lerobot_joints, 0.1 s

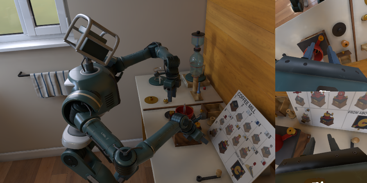R joints 70 41 -71 97 -116 59 18, 589 -114 114, 52 38 -77, 60 -80 1, 43. L joints 104 31 -88 101 -77 97 -131, 433 96 215, 0 0 -100, 37 93 0, 43. Torso joints 342. Base. Camera 485 -1078 933, -17 85 -50, 98 17 -6
{"right_j1.pos": 70.5, "right_j2.pos": 40.9, "right_j3.pos": -71.3, "right_j4.pos": 96.9, "right_j5.pos": -116.4, "right_j6.pos": 59.1, "right_j7.pos": 18.5, "right_grip.pos": 39, "left_j1.pos": 103.6, "left_j2.pos": 30.9, "left_j3.pos": -87.7, "left_j4.pos": 101.0, "left_j5.pos": -76.6, "left_j6.pos": 96.8, "left_j7.pos": -130.7, "left_grip.pos": 39, "t1.pos": 341.9, "forward.pos": 0.0, "left.pos": 0.0, "turn_left.pos": 0.0}

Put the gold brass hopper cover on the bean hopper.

{"right_j1.pos": 70.6, "right_j2.pos": 40.5, "right_j3.pos": -71.4, "right_j4.pos": 96.6, "right_j5.pos": -116.5, "right_j6.pos": 59.3, "right_j7.pos": 18.5, "right_grip.pos": 39, "left_j1.pos": 103.4, "left_j2.pos": 31.2, "left_j3.pos": -87.7, "left_j4.pos": 101.0, "left_j5.pos": -76.7, "left_j6.pos": 96.7, "left_j7.pos": -131.0, "left_grip.pos": 39, "t1.pos": 341.9, "forward.pos": 5.6, "left.pos": 9.7, "turn_left.pos": -0.1}
